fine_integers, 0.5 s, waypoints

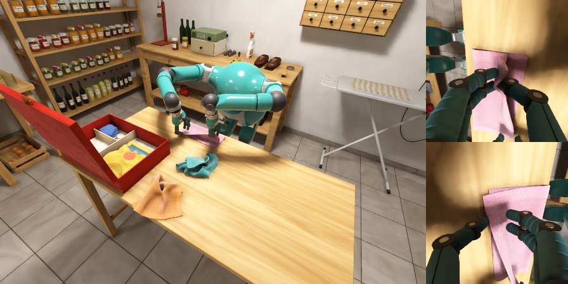R 535 -100 43, -34 -1 -94, -94 -3 34, 27, tips 0 -22 145, 12 21 146, -12 21 146. L 492 77 65, -29 -1 -96, 96 4 -29, 0, tips 0 8 146, 12 -5 147, -12 -6 147. Base. Camera 1261 485 714, -68 -37 -63, -51 86 5
53467,-10017,4268,20609,-19980,-3608,2660,0,-2231,14535,1152,2133,14622,-1151,2145,14641,49185,7699,6495,-20239,-21062,3171,0,0,826,14625,1151,-524,14689,-1151,-567,14740,0,0,0

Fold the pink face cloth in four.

53499,-10067,4211,20597,-19947,-3730,2720,0,-2316,14519,1152,2115,14624,-1152,2157,14635,49803,7833,4495,-19662,-20487,4113,0,0,-2066,12790,1151,1587,13480,-1151,1842,13386,-33,62,0
